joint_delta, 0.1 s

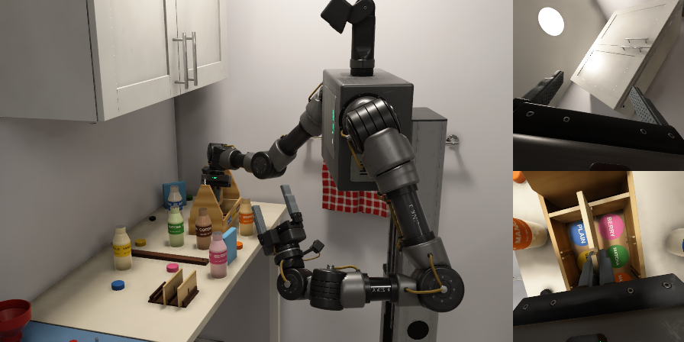R joints 35 20 39 56 32 -107 29, 497 -575 81, 7 32 -95, 98 -22 0, 5. L joints -25 22 9 121 -31 63 112, 303 239 380, 26 -59 77, 56 -55 -62, 110. Torso joints 936. Base. Camera 343 1519 824, -1 -96 -28, -100 1 -1

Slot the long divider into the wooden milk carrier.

R505498514475494526495495 B500500500
